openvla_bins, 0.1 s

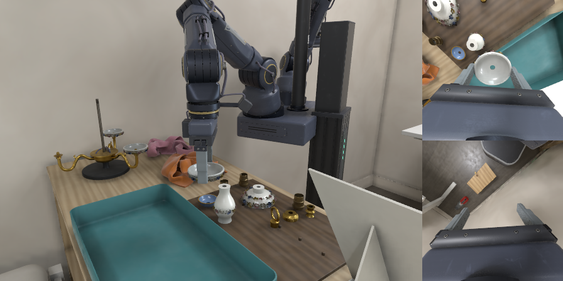R 533 -414 1589, 2 96 29, -100 1 6, 110. L -13 64 671, 2 96 29, -11 30 -95, 80. Base. Camera 430, -2 -96 -29

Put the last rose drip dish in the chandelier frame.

128 128 128 128 128 128 255 128 128 128 128 128 128 163 131 128 127
